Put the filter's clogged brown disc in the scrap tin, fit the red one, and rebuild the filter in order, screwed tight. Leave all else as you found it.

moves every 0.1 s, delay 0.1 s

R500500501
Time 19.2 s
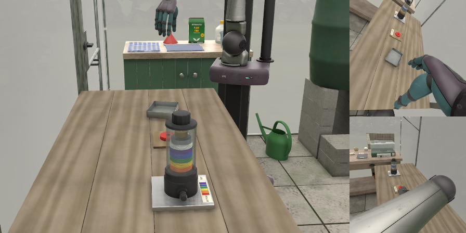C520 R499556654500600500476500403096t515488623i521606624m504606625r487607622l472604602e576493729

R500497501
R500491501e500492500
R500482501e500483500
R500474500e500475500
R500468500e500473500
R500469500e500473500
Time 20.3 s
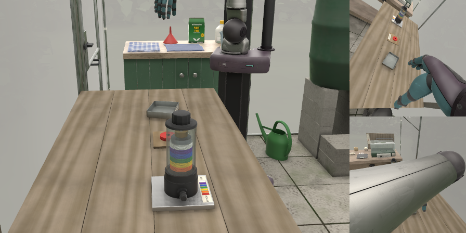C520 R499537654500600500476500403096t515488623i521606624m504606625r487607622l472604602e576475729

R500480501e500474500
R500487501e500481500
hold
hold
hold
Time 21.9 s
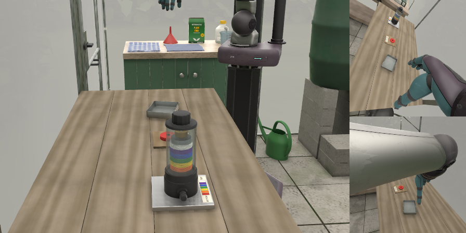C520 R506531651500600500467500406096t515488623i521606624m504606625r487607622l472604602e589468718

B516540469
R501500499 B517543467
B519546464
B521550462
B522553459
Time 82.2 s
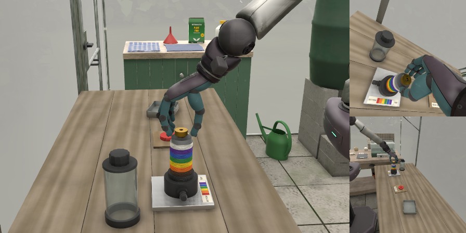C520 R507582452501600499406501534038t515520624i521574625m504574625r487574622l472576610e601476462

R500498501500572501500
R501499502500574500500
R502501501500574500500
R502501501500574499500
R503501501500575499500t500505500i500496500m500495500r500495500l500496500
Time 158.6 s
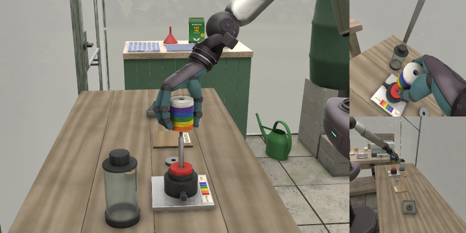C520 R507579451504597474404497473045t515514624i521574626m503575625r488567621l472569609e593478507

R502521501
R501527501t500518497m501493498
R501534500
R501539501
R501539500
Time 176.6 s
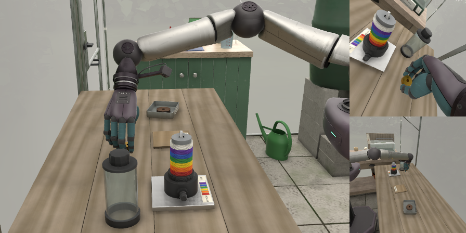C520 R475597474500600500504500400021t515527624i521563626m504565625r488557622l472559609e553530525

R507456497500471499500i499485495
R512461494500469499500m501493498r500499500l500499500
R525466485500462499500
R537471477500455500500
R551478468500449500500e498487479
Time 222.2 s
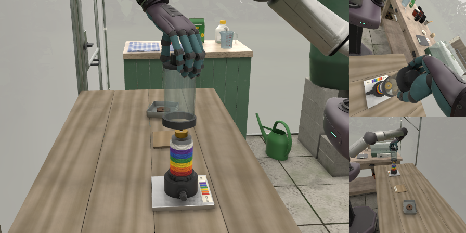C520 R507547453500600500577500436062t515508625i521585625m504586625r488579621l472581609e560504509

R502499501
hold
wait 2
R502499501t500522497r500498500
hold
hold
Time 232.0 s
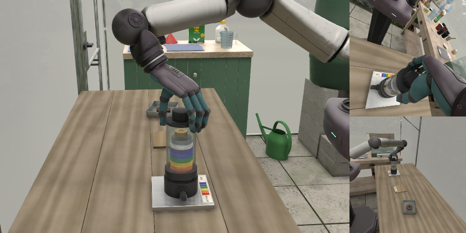C520 R508578453500600500589500454066t515504625i521585626m504586625r488581622l472583609e556511511

R502499500500572500500m500496500
R502499500499573500500t501511500i499491500m501493500r500497500l500498500
R502499500499573501500
R501499500499573501500
R501499500500573500500m500494499
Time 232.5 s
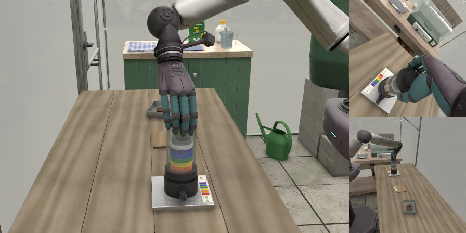C520 R508578452500600500505500400064t515506625i521584625m504586626r488580622l472581609e577493520

R501500501500572500500
R501500502500568501500
R501500502500557501500
R502499503500545501500
R502499503500538500500e523485447
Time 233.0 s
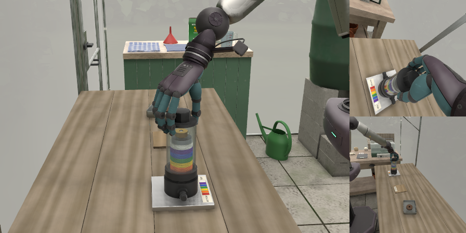C520 R508578451500600500420500440064t515506625i521585625m504586625r488580622l472581609e595475498

R502499503501535500500e519490450
R502499502501534500500e516494453
R503499502501533500500t498510500i500489500
R503499502501532500500
R503499502501532500500
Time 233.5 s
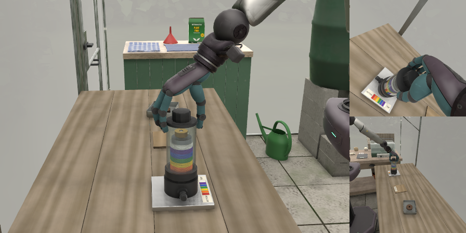C520 R507578451500600500401500486063t516507625i522585626m504586625r488580622l472581609e602473478

R502500502501537500500
R502500503501547500500
R502499503501557500500e495514453
R501499503501565500500
R501499503501569500500
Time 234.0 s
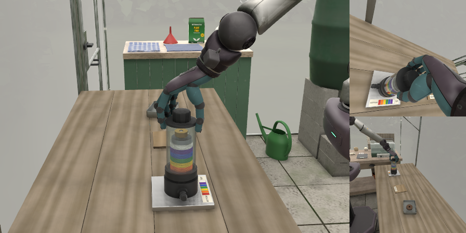C520 R507578452500600499413501549063t516507625i523585626m504586625r488579622l472581609e602477460

R502499503501572500500
R503499503501572499500
R503499502501572499500t497511499i498492499r500498500
R503499502500572499500
R504499502500572499500
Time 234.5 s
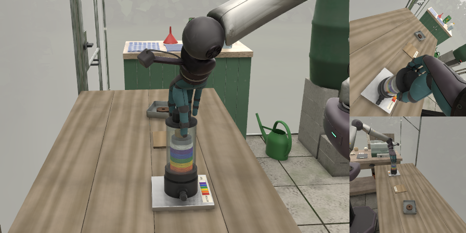C520 R506579453499600500500500600064t515505625i522584626m504585625r488578622l472581609e586492443

R504499502500566499500
R504499501500545499500
R503499500499523499500
hold
hold
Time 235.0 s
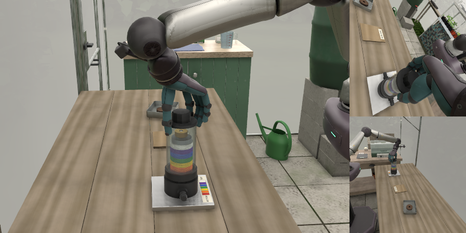C520 R507579453500600500567499575064t515505624i522583625m504585625r487578622l472581609e574502443

hold
R502499500500497500500t499509500i499495500m500497500r500500499
R502499500500492500500t500502500i500498500m500499500r500500499
R502499500500472500500t500499500i500501500m500501500r500501500l500501500
R502499500500451500500t499496500i500503500m500503500r500504501l500504500
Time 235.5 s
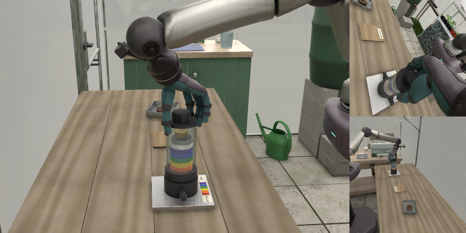C520 R507579453501600500554500584066t516504624i522585625m504586625r487578621l472581609e576501442

R502498499500435500500t499495500i500506500m500506500r500507501l500507500
R501498499500429500500t499495500i500509500m500508500r500515500l501510499
R501498500500427500500t500499500i499506500m500505500
R501499500500426500500l500505498
R503499499500426501500l500503499
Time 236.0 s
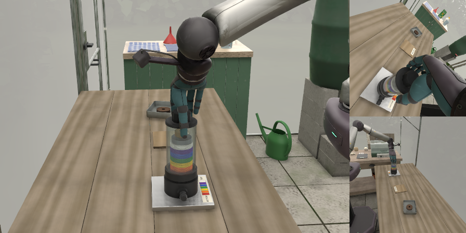C520 R507579453501600500467501594078t515500624i521593626m504593625r487594622l473592608e594485448

R503499498500427501500
R504499498500429501500
R504500499500433501500
R504499500500441501500l500501500
R504499500500451501500
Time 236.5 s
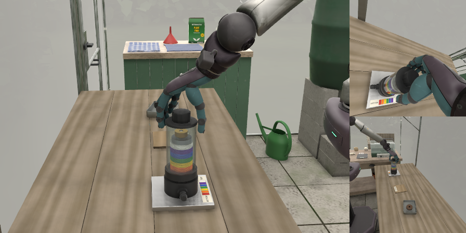C520 R507579452501600500403501524078t515500624i521593626m504593625r487594622l473594607e603474467

R503498500500459501500
R503498500500463501500
R502498501500465502500e489500544
R502498501500465502500
R502499501500465501500e486506544
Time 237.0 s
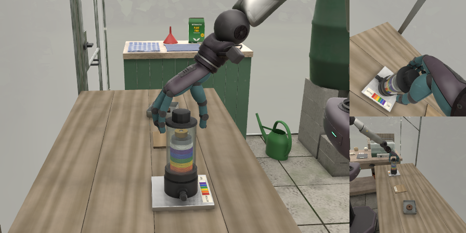C520 R508579452501600501405501469078t515500624i521593626m504593625r487594622l473594608e599473486

R502498501500465501500
R502498501499461500500
R503499501499451500500e471523560
R502498502499441500500
R501498502499433501500
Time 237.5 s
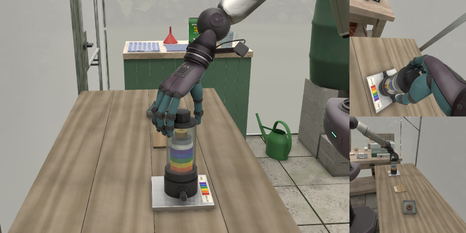C520 R508579452501600501443501418078t515500624i521593626m504593625r487594622l473593608e589480508

R501498503499430501500
R501499503499428500500
R501500503500428499500
R501501503500428499500
R501502502501428500500t500506500i500496500m500495500r500495500l500495502
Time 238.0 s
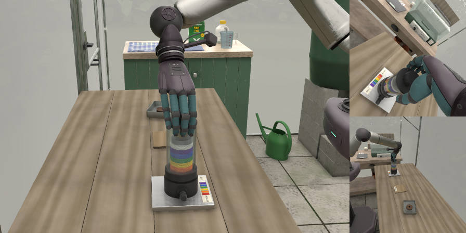C520 R508578453499600499542499409078t515500624i521593626m504593625r487594622l473593608e567501518

R501502502501428500500
R501502501502434500500t500505500i500496500m500495500r500495500l500495501
R501501501502453499500t500505500i500496500m500495500r500495500l500496500
R501500500502473499500t500505500i500496500m500495500r500495500l500497500
Rt499500500i500496500m500495500r500495500l499496500
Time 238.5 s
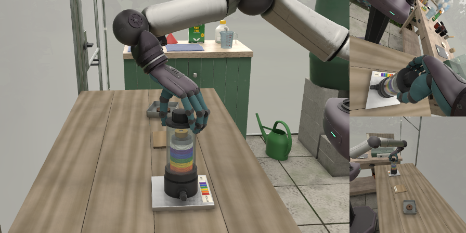C520 R508578453500600498595499469065t516506624i521587625m504586625r487586622l473586609e553513505

Ri500495500m501500500r500495500l500496500
R502500500501500501500r500495500l500496500
R501500500501508501500t499505500i501500500m500499500r500497500l500499500
R501500501500530501500t499511500i500498500m500497499l500501500
R502500500500552500500t500515500i499495500m500496500
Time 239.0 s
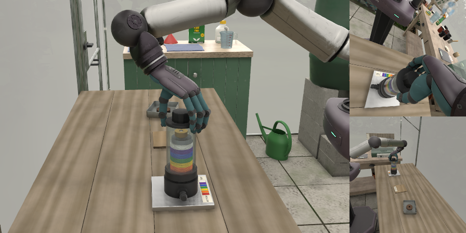C520 R508579453500600500593500463064t515506624i522585625m504586625r487580622l473582609e554512506

R503500500500566500500t501515500i499493500
R503499500500571500500i499492500m500494500r500499500l500499500
R502500499499572500500m500494499
R502500499499573500500
R502500500499573500500t502514499r500498500
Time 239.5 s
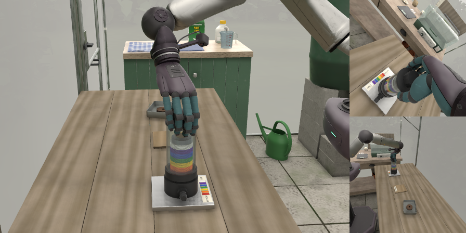C520 R508579452500600500517500401063t515507625i521585626m504586625r487580622l473581609e572496519

R501500500500573500500
R501500500500572501500
R501501500501568501500
R501500501500556501500
R501500502500545501500
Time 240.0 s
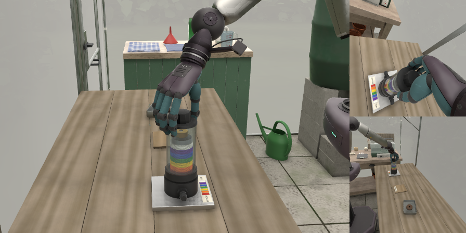C520 R508579452500600500425501434063t516508624i521586626m504586625r487580622l473581609e592477502

R502500502500537501500e522486451
R502500502501534500500
R502500501501532500500e516494454
R502500501501532500500t499512499i499490499m500493499
R502500502501533500500e512500459
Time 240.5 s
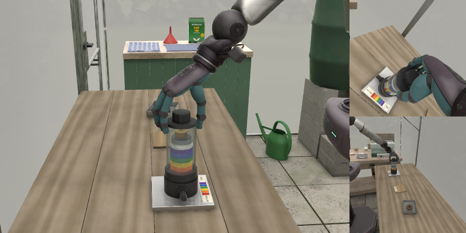C520 R507579452500600500402500479062t517508624i521586626m504586625r487580622l473581609e600473482

R502500502501533500500
R501500502501537500500
R501500502501546500500
R501499503502556500500
R501499503502564500500
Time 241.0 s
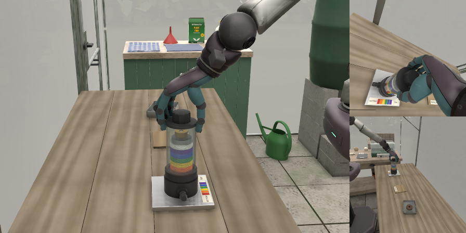C520 R507579452501600499408501539062t517508624i521586625m504586625r487579622l473581609e603475464

R501499503502569500500
R502499503501572500500
R502499503501572500500t497513500i499491500m501494500
R502499503501572500500
R503499503501572499500
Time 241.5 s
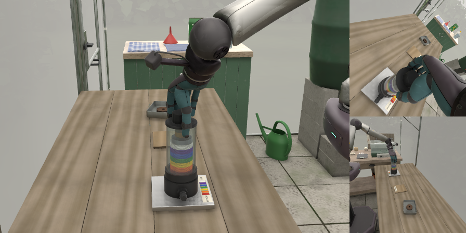C520 R506579452499600500488500599063t517506624i521584625m504585625r487578622l473581609e591489445

R504500502500572499500i499493500m500496499
R504500502500568499500
R503499501500547499500
R503499501500525499500
hold
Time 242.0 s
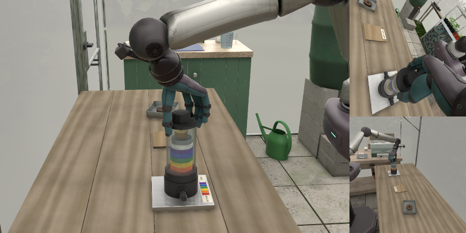C520 R507579453500600500566500575063t516507624i521584626m504585625r487579622l473581609e575503442

hold
hold
R503499501500497499500t499511500i500495500m500496500
R503499501500491500500t500504500i500498500m500499500
R502499500500471500500t500499500i500501500m500501500r500501500l500501500
R502499500500448500500t499497500i500503500m500504500r500504500l500504500e533472499
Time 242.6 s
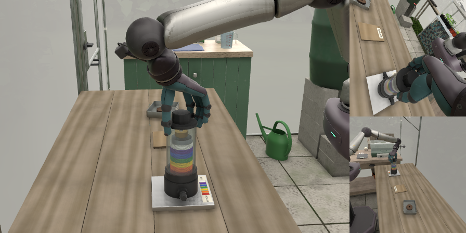C520 R507579453500600500563500577064t517505624i521585626m504585625r487578622l473581609e576501442

R502499499500431500500t499496500i500505500m500506500r500506500l501503500
R502499499500424500500t498494500i500508500m500507500r500514500l500511498
R501499499501423500500t499497500i500506500l500510498
R501499499501422500500
R502499499501422500500l500502499
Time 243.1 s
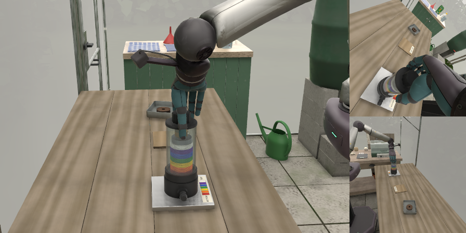C520 R507579453500600500471500596079t516499624i521593626m504593625r487593622l472594608e595484448

R504499498500423500500
R504499498500432501500
R504499498500441501500
R504499499500449501500
R503498500500455501500
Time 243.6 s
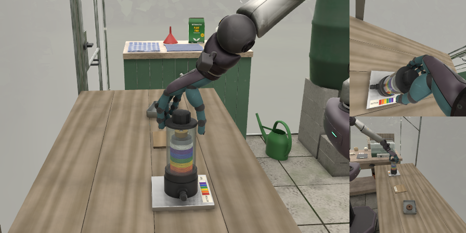C520 R507580452501600500404501528078t515500624i521593626m504593625r487594622l473591608e603474468

R502498500499460501500
R502498501499464501500e491497544
R502497501499466501500
R502498501500466501500e487503546
R502498501500464501500e483507550
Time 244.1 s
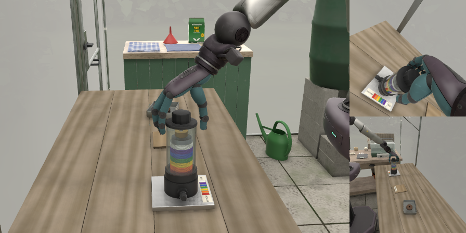C520 R508580452501600500404501472078t515500624i521593626m504593625r487594622l473591608e598473487

R501498501499461501500
R501498501499460501500
R502498501499455501500e473524557
R502498501499444500500
R502498501499434500500
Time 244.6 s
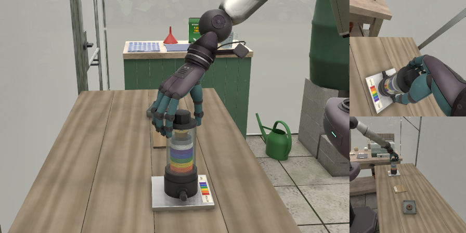C520 R508580452500600501436501423078t515500624i521593626m504593625r487594622l473591608e588481510

R501498503499427500500
R501499504499425500500
R501500504500424500500
R501501503500424500500t500505500i500496500m500495500r500496500l499495501
R500502502501424500500l499495501
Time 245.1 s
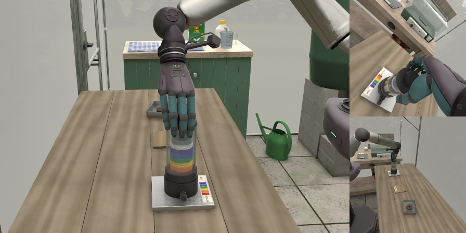C520 R508579453499600499537500407078t515500624i521593626m504593625r487593622l473591608e565503519

R500501501501432499500i500496500m500495500r500496500l499497500
R501501500502452499500t499504500i500496500m500495500r500495500l499501499
R501500500502473499500t499504500i500496500m500495500l499503498
Rt500501500i500496500m500495500r500495500
R502500501501497500500t499499500i500496500m500501500r500495500l499508498
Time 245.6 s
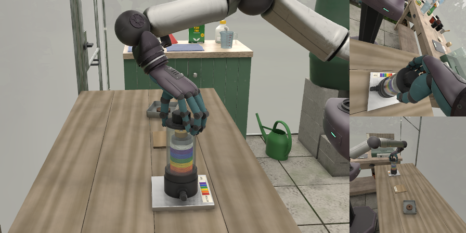C520 R508579453500600499591499459066t516505624i521586626m504586625r487586622l473583611e554513508

Ri500496500m500501500r500495500
R501500501500510500500t500508500i500498500m500498500
R501500500500530500500t501518500i500495500m500495500
R502500500500551500500t501525498i499490499m500493499l500499500
R503500500500563500500
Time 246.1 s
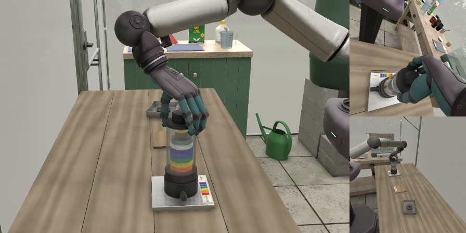C520 R508579453500600500582500443063t515507625i522585626m504586626r487581622l472590609e558510513

R503499500500567500500i499488499m500491499r500499500
R502499499500567500500t502522498l500499500
R502499499500568501500l500498500
R502500499500568501500r500497499
R501500500500568501500
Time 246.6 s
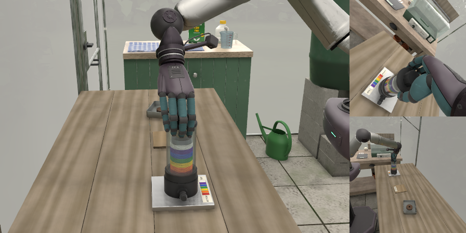C520 R508579452500600500498500400062t515508625i521585625m503586625r487580622l472587609e578491519

R501501500500568501500l500499500
R501500501500564501500
R501500501500553501500
R501500502500542501500l500499500e526479445
R501500502500535500500
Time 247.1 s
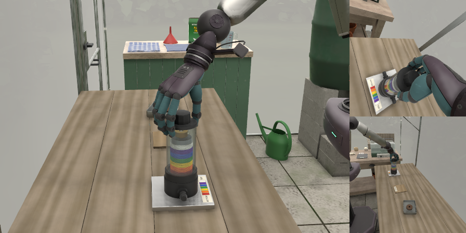C520 R508580452500600500420500441062t515508625i521585625m503586626r487580621l472586609e595475497

R501500502501532500500e517491452
R502500501501532500500
R502500501501532500500t500521498i499486500l500499500e515497454
R502500502501532500500e512500458
R502500502501533500500
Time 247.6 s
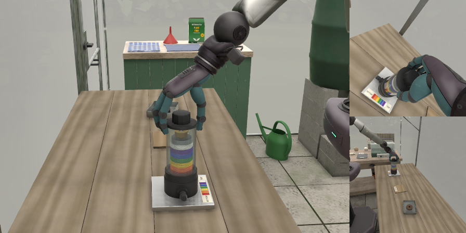C520 R507580451500600499401500485062t516509625i521586626m503586626r487579621l472584609e601473478

R501500502501540500500
R501500502502549500500e502510454
R501500503502558500500
R501500503502563500500t498521498i499486499r501498500l500499500
R501500503502558500500
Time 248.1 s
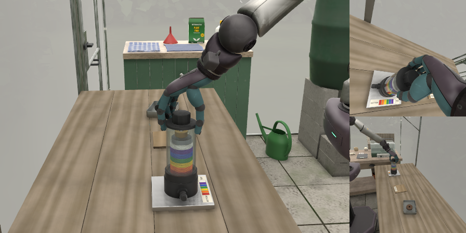C520 R507580452500600499413500550062t517508625i521586626m504586626r487579621l472584609e601477460

R502500502501547499500
R502499502501537499500
R503499502501531499500
R503499502501524499500
hold
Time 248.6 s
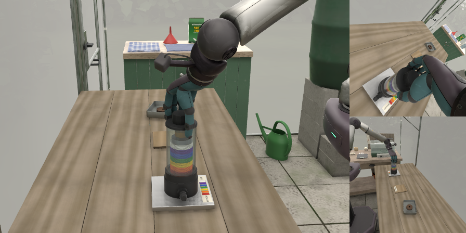C520 R506580452500600500461500592062t516508625i522585626m504586626r488579621l472583609e594485449

hold
hold
R503499502500502499500
R503499502500509499500
R503499502500518500500
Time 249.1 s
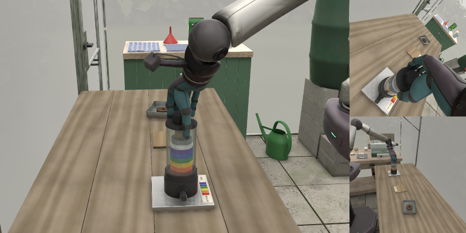C520 R506580452500600500469500595062t515508625i522585626m504586626r488579621l472583609e593486448

R503499502501524500500
R504499502501527499500t502522498i498488499m500491498l500499500
R504499502500527499500
R504499502500526499500
R504499502500519499500t507522498r499498500l500499500
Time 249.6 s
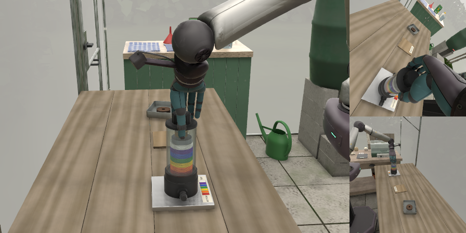C520 R506580452499600500502500600062t510507624i523584626m505586625r488580621l472582609e587492444

Rt511523498
Rt514522498
Rt516523498l500499500
hold
Rt513517499i497492499m499493499r500498500
Rt504506500i499497500m500497500r500499500
Rt499499500i500501500m500501500r500501500l500502500
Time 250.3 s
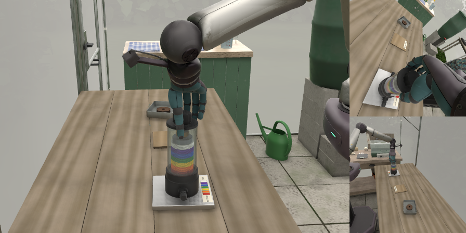C520 R507580453500600501513499599062t509508624i523584625m506587625r487580622l472580609e585493444

Rt498497500i500503500m500503500r500504500l500504500
Rt499495500i500505500m500505500r500506500l501503500
Rt502486500i498516500m499515500r500520500l500515497
Rt505489500i498515499m499511500
Rt505493500i498508499r501512499l500510497
